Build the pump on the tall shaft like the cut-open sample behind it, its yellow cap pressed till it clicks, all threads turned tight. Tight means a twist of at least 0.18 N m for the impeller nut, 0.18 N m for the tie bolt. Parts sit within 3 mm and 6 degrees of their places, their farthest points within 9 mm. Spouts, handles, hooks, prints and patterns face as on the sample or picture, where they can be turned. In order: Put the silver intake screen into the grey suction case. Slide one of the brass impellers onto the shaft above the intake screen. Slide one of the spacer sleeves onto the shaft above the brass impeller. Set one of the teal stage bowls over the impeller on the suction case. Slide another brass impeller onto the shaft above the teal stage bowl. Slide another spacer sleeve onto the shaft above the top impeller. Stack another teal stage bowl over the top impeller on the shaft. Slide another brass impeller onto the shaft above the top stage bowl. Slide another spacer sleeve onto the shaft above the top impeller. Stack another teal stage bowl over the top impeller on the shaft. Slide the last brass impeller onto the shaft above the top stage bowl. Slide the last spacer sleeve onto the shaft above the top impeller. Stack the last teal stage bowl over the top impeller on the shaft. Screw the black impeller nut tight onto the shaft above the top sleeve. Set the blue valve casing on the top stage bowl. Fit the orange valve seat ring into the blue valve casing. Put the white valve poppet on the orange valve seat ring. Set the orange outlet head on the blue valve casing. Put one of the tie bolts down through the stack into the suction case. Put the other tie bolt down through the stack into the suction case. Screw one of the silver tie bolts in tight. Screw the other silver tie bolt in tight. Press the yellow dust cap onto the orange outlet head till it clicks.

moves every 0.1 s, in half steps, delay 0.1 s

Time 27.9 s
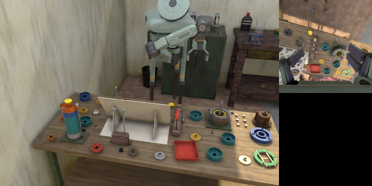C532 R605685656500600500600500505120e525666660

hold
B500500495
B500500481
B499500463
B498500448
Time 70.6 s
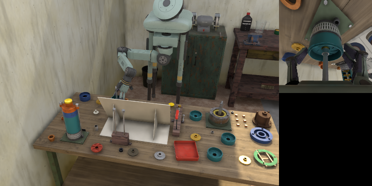C532 R457762645455587481539500408102e465708745

R500438500
R502414501501504498500e501462496
R503402503500508497500e502458494
R499400502501510496500e503454487
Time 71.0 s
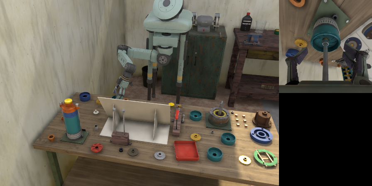C532 R457751645455588483537500407102e465703744

R491412498502512494460
R477438486502514491460
R463462479503516490460
R453494487504520485460
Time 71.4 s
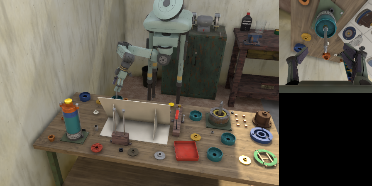C532 R455732644458590487528499404098e465694740

R444520498504522483460
R441544518503522481460
R441558537501524480461
R442568551501524480500
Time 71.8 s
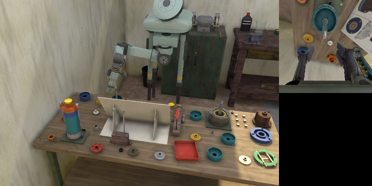C532 R442737645471596497511500401059e464697736

R446574556501522480500
R447578560499522479500
R453578560498520480500
R455580561497520482500
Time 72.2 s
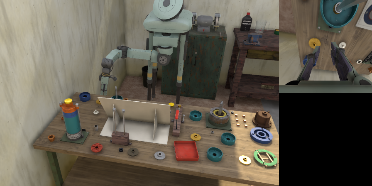C532 R431751655485599501496500400034e464705741

R460576555497518485500e505554525
R464566546497516487500
R472552537498512490500
R485530521
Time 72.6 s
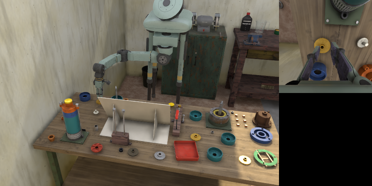C532 R422768667498600500482500402034e465716747

R496508507500502500500
hold
hold
R498516499
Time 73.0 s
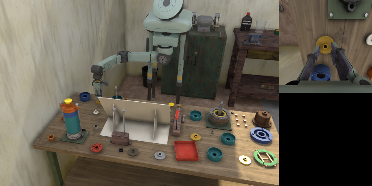C532 R420771670500600500479500402034e466718748

R498532499
R500532500
R500522500
R500510500
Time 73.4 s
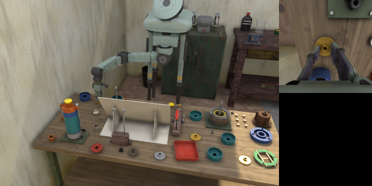C532 R420776670500600500479500402034e466720748

R500504500
hold
R500500500500500500482
hold
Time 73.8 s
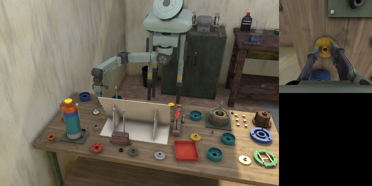C532 R420778670500600500479500402033e466721748

hold
hold
hold
hold
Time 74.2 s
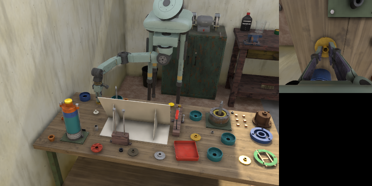C532 R420778670500600500479500402019e466721748

hold
R500500500500500500496
hold
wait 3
R503470497500502500500
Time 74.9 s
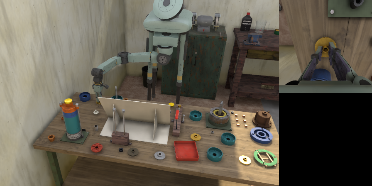C532 R420778670500600500479500402018e466721748

R508440494500504500500
R516418487500506500500
R524408478501508498500
R530398470501508498500
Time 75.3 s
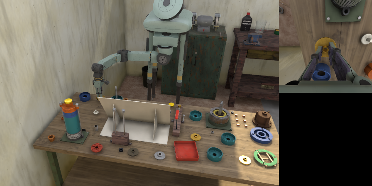C532 R422765668500600500475500403018e465715747

R536398470500510500500e498430483
R538400469498510499500e503418484
R541400466498510499500e507412480
R543404463500510500500e507424472
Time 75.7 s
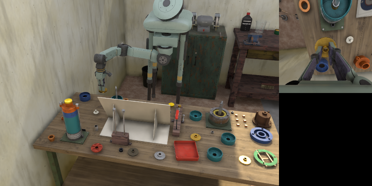C532 R431740660500600500467500405018e465696743

R548406462500510500500e509436471
R552418463500510497500
R555432462500510497500
R559458463500508500500
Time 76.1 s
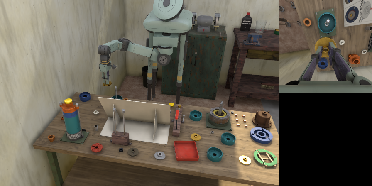C532 R441724653501600500461500408018e467686738

R561480465502506501500
R561504467500506500500
R555518475500504500500
R533516486
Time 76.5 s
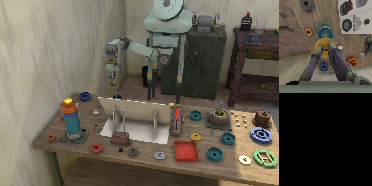C532 R456722646500600500456500410018e468682732

R511504496
hold
hold
R500512500500502500500
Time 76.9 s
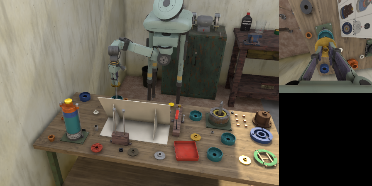C532 R457723645500600500456500410018e467683732

R499526502
R499532502
R500532500
R500540500
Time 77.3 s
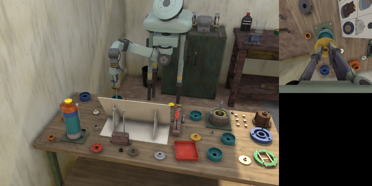C532 R457728645500600500456500410018e467685733

R500548500
R500560500
R500568500
R500570500
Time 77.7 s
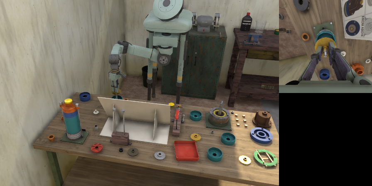C532 R457740645500600500456500410018e465690734

R500564500
R500544500
R500526500
R500512500
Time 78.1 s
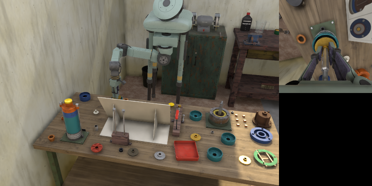C532 R457752645500600500456500410018e464697735

hold
hold
R500502500500500500512
hold
hold
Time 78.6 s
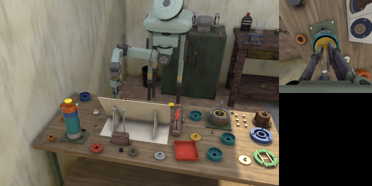C532 R457753645500600500455500410021e464697735

R500500500
hold
hold
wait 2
R500476500
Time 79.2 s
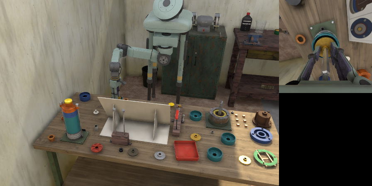C532 R457753645500600500455500410031e464697735

R502448501
R502430501
R500424500
R497422500
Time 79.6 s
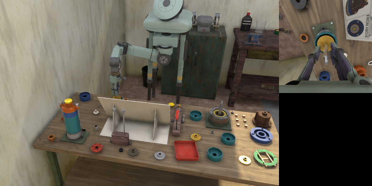C532 R457742645500600500456500410031e465693735

R499424502
R501434498500502500500
R505446494500504500500
R521466478500504500500
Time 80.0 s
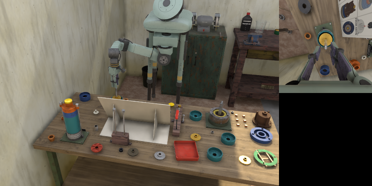C532 R457726645500600500455500411031e467685733

R537478458500504500500
R550490446500504500500
R557498438500504500503
R559504435500506500500
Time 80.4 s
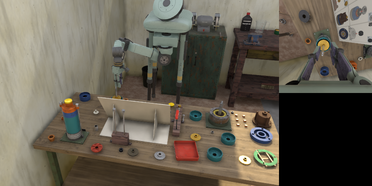C532 R466722636500600500452500412031e468681726

R563506433500506500500
R562510435500504500500
R558510439500504500500
R552508444
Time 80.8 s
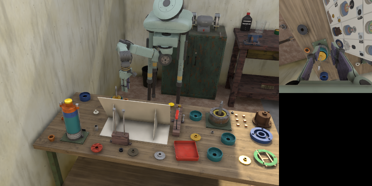C532 R480723622500600501449500414034e470680712

R543508455498502499500
R523504475
R509502492
R500500500
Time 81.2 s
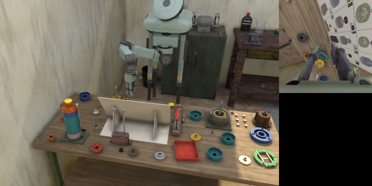C532 R487725614500600500447500415034e472680702

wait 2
B500501500
B501504500
B502506500
B502509500
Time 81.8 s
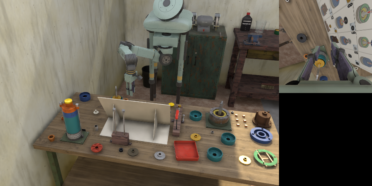C532 R488725614501600500448500415034e473680702

B503511500
B504514500
B504516500
B504519500
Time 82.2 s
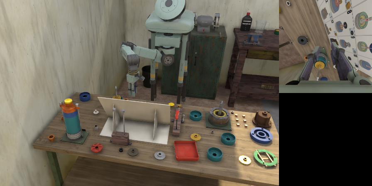C532 R492725612501600500448500415034e477680700

B505521500
B506523500
B506525500
B507527500
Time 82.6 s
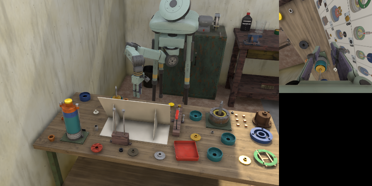C532 R501725608500600500448500415034e486680696

B508529500
B508531500
B508533500
B509536500
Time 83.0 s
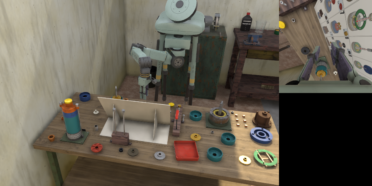C532 R512725602500600500448500415034e497680690

B509537500
B509538501
B510539501
B511541500
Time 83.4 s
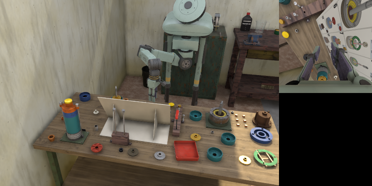C532 R527725595500600500448500415034e512680682

B511541500
B510542500
B510543500
B511544500
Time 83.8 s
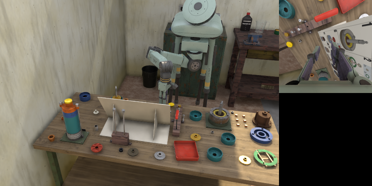C532 R544725586501600500448500415034e529680674

B512545500
B512546500
B511546500
B511545500
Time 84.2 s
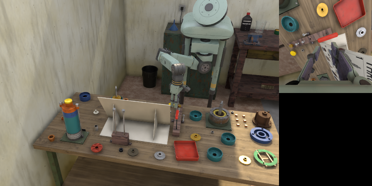C532 R562725577501600500448500415034e547680665

B512546500
B512546500
B511546500
B511546500
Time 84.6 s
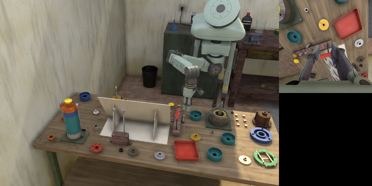C532 R581725568500600500448500415034e565680656

B511545500
B511543500
B511542500
B511541500
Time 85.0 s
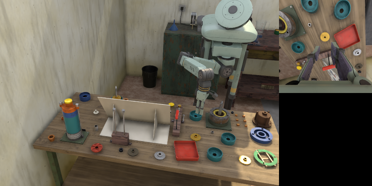C532 R599725559500600500448500415034e584680647

B510541500
B510539500
B510538500
B509536500
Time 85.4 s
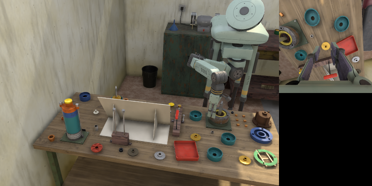C532 R615725551500600500448500415034e600680639

B508535500
B508533500
B508531500
B508529500
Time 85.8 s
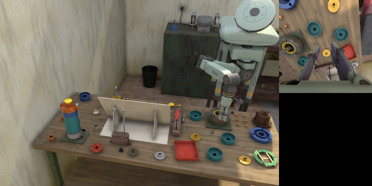C532 R631725543500600500448500415034e618680630

B507528500
B506526500
B505523500
B505520500
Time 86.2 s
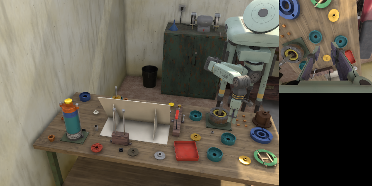C532 R641725538500600500448500415034e626680626

B505518500
B504517500
B504514501
B503511501
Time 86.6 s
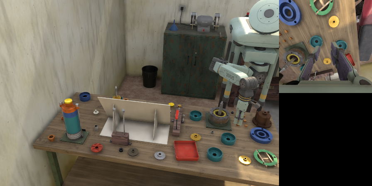C532 R648725534500600500448500415034e633680622

B502509500
B501506499
B501504500
hold
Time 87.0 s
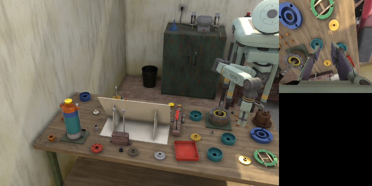C532 R652725533500600500448500415034e637680620

hold
hold
R516514484500502500500
R534528466
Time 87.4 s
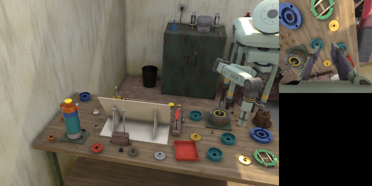C532 R653725532500600500448500415034e638680620

R547540450500504500500
R552544444
R558548439500506500500
R563552433500506500500
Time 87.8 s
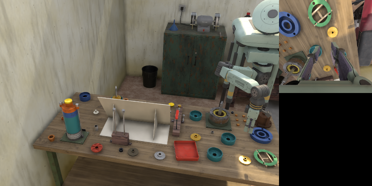C532 R664734521501600500445501416034e642684606

R563552433499506502500
R566554433499506502500
R566556433497508500500
R566556430497508500500
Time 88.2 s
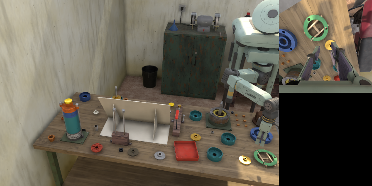C532 R676744509500600501442501419034e648688594

R565556432500506500500
R565556432500506500500
R565556432497506500500
R562554435497506500500
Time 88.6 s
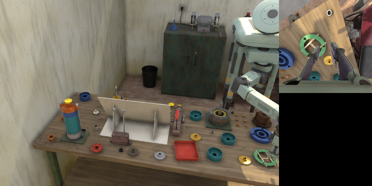C532 R691756494500600501438501422034e660695578

R558552439497506500500
R552550444497506500500
R547544450
R536534460499502502500
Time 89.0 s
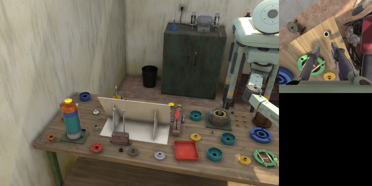C532 R704768481500600501434501425034e676703566

R521520478
R506506492
R498500499498502499500
hold
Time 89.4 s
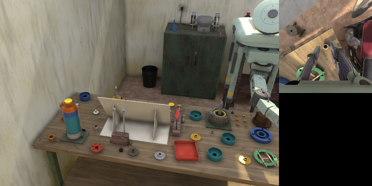C532 R709773476500600501433500425034e685706562

R499502502
R499516502
R497532500
R500534500
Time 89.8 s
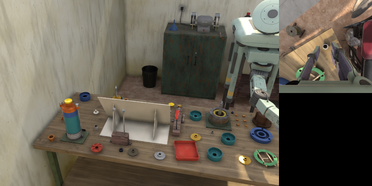C532 R709774476500600500433500426034e684707562

R500524500
R500512500
hold
hold
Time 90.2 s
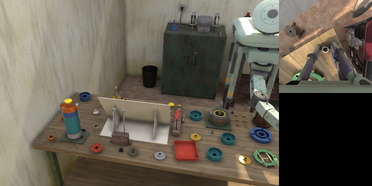C532 R709780476500600500433500426034e684710562

R500500500500500500482
hold
hold
hold
hold
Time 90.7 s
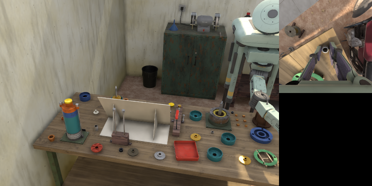C532 R709780476500600500433500426020e684710562

hold
hold
R500500500500500500496
hold
hold
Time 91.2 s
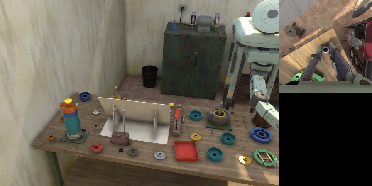C532 R709780476500600500433500426018e684710562

hold
hold
R500486500
R500474500
R500468500
